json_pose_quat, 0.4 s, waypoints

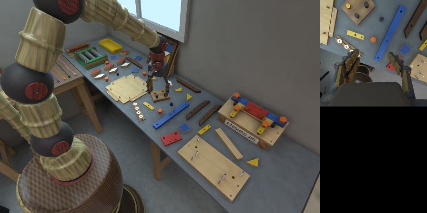R 570 -3 201, 0 0 -100, 35 -94 0, 84. Base. Camera 43 -505 820, 51 48 -71, 67 -74 -1
{"arm": {"position": [0.570, -0.003, 0.201], "rotation": [0.002, 0.984, 0.179, 0.000], "gripper": 0.084}, "base": [0.000, 0.000, 0.000]}

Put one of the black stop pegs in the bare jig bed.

{"arm": {"position": [0.655, 0.091, 0.116], "rotation": [0.002, 0.910, 0.415, 0.003], "gripper": 0.028}}
